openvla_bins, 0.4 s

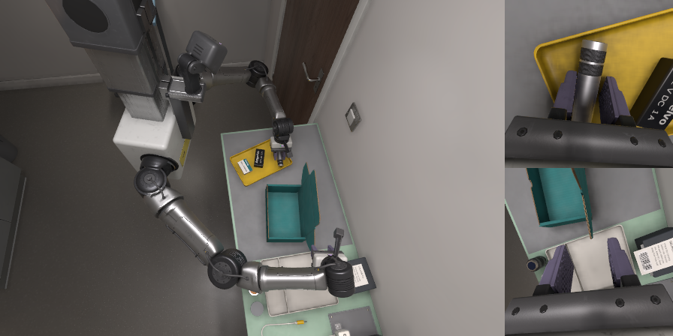R 231 279 922, -4 -12 99, 100 3 4, 45. L 131 -59 1348, -3 71 70, -99 4 -9, 32. Base. Camera 1220, 6 -41 -91

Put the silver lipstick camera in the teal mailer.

128 128 128 128 128 128 123 128 129 130 128 128 128 51 128 128 128
